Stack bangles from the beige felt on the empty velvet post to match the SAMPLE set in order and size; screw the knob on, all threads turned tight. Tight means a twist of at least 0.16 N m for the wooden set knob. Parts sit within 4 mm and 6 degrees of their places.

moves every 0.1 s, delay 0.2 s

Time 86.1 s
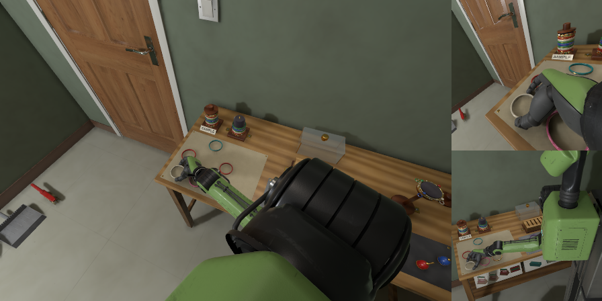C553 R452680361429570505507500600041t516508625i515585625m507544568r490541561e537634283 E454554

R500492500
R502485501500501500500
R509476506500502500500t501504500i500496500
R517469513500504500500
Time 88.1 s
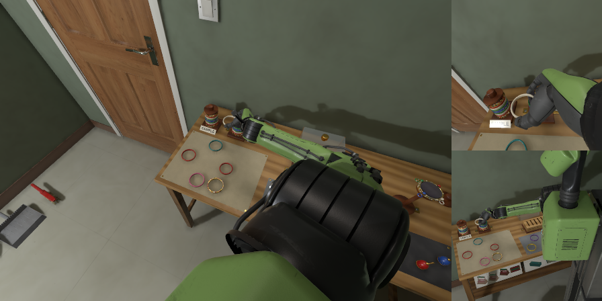C553 R510651409440569542557500582041t516508625i515585625m507544568r490541561e574605316 E454554

R509499508500504500500
R503499503
hold
hold
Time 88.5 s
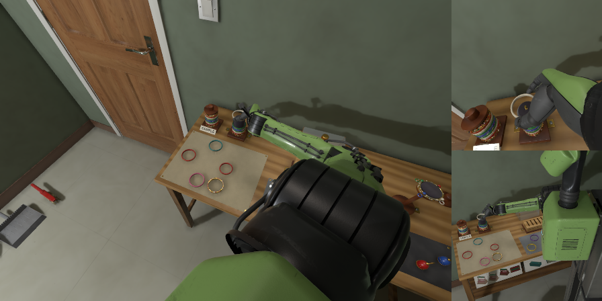C553 R518651416445568548566500575041t516508625i515585625m507544568r490541561e573603318 E454554

R500506500500498499500
R500513500500496499500
R500519500500494500500
R501521501500494500500
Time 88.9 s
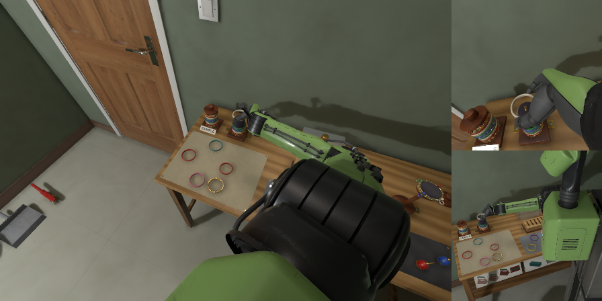C553 R518652417445569547565500576041t516508625i515585625m507544568r490541561e573604318 E454554

R501521501500495500500
R500518501500496500500
R500511500
R500504500500499500500
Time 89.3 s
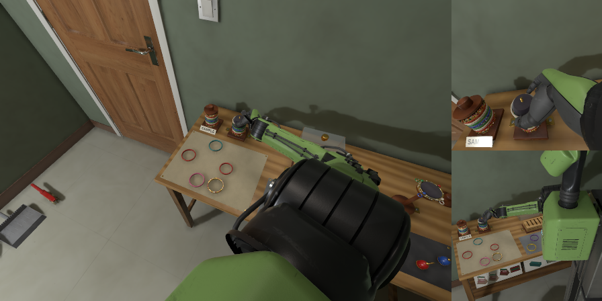C553 R518661417442569543559500581041t516508625i515585625m507544568r490541561e570607316 E454554

hold
hold
Rt500503500i500497500
Rt500501500i500499500
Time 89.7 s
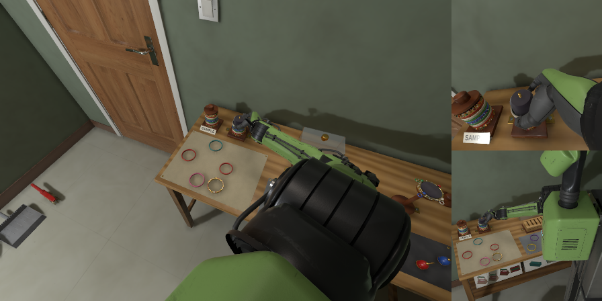C553 R518664417441569541557500582041t516508625i515585625m507544568r490541561e569609316 E454554

Rt500499500i500501500
Rt500498500i500502500
Rt500496500i500504500
Rt500496500i500504500
Ri500504500m500500502r500500502
Rt499499500m500500504r500499503
Rt499499500m500500504r500499504
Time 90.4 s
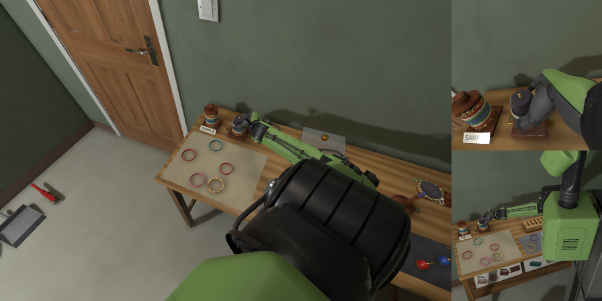C553 R518664417441569541557500582048t516504625i515590625m507544569r490541561e569609316 E454554

Rm500500503r500499503
Rm500500502r500500502
hold
Rr500500501
R501499499t500499500i500501500
R506496495500499500500
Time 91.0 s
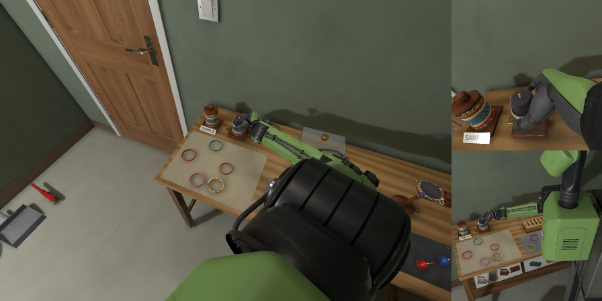C553 R518664417441569542557500582049t515503625i515591625m507543574r490541565e569609316 E454554

R513492491500498500500i500501500
R520489487501494500500t500499500i500501500m500500501
R522487485500489500500
R517489486500485500500
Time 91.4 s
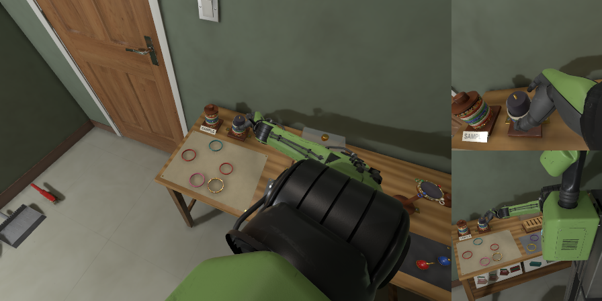C553 R522661414440569540555500583051t515502625i515592625m507543574r490540566e573606316 E454554

R511492488500483501500
R506495489500482500500
R503496487500482500500
R500497485500482500500
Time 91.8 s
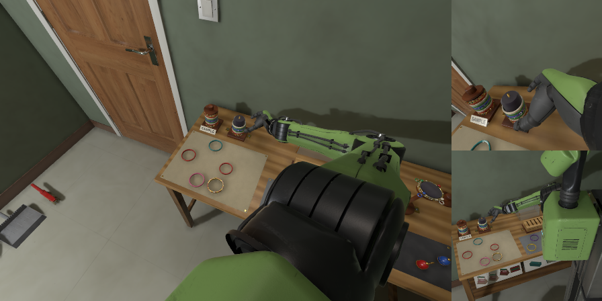C553 R528657408432569526535500594051t515501625i515592625m507543575r490540566e585591317 E454554

R497497481500483500500
R489499476500483500500
R481502472500485500500
R472505473500495501500
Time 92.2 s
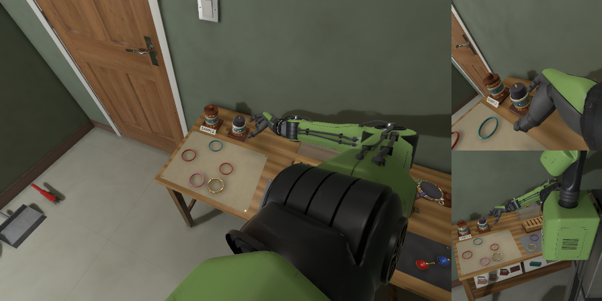C553 R527657400428569508510500599051t515501625i515592625m507543575r490540566e588585319 E454554

R466507478500505501500
R464508484500511501500
R464509488500513501500
R459511489500513502500
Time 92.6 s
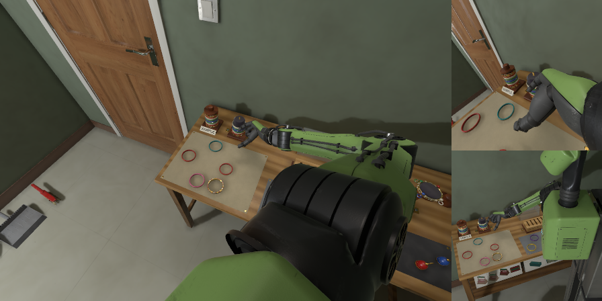C553 R513660389427568507509499600051t515501625i515592625m507543575r490540566e587592313 E454554

R454513489500510502500
R450513488500506502500
R450512488
R452512489500499501500
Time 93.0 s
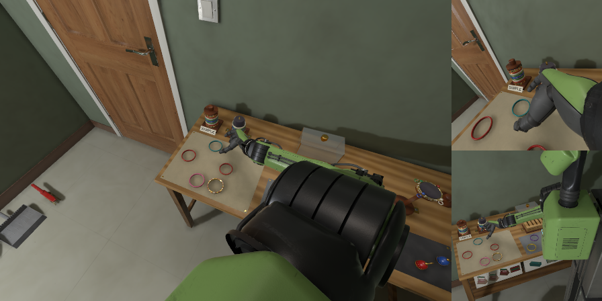C553 R494665385427566518524500597051t515501625i515592625m507543575r490540566e574614303 E454554

R457512490500498502500
R467509492
R478506494500498501500
R490503496
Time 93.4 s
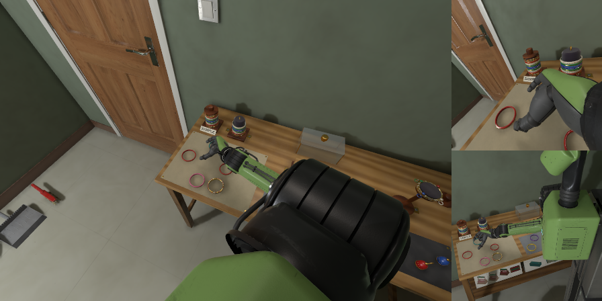C553 R477670381425564517523500597051t515501625i515592625m507543575r490540566e560624297 E454554

R497501498
hold
hold
R494501501500500499500
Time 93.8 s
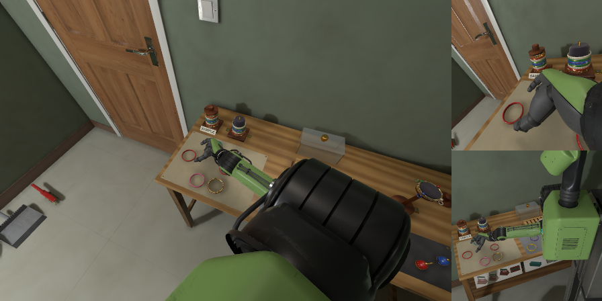C553 R473671380425564517522500598051t515501625i515592625m507543575r490540566e554627296 E454554

R487503503500500498500
R478507505499500496500
R472510505499499495500
R475514504499498496500
